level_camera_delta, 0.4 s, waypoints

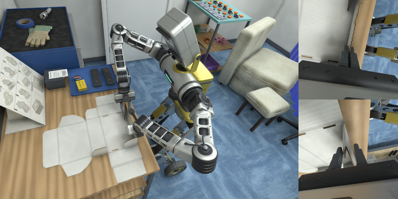R -49 844 675, 15 91 -40, 94 0 35, 31. L 7 846 543, -16 91 39, 93 1 36, 3. Base. Camera 902, 8 73 68, 99 -10 0

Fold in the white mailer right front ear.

R501500498500500500478 L500504500500500500497 B500500500
